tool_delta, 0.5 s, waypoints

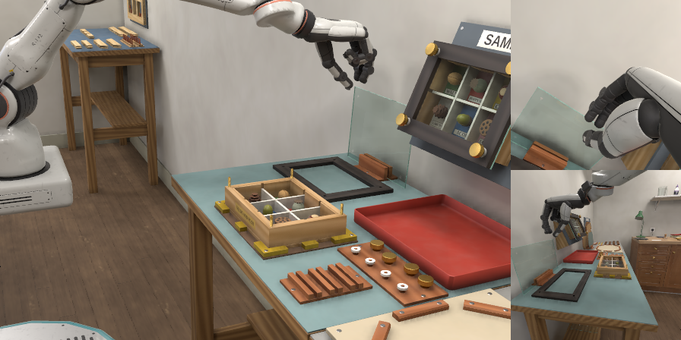R 241 298 1524, 39 91 16, 84 -42 35, 14, tips 22 49 177, 33 84 178, 9 84 178, -14 57 94, -30 56 85. Base. Camera 555, 0 33 94, 100 -1 0

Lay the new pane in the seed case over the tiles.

R501564557500500500499t500500500i500500500m500500500r500500500l501500500 B500500500
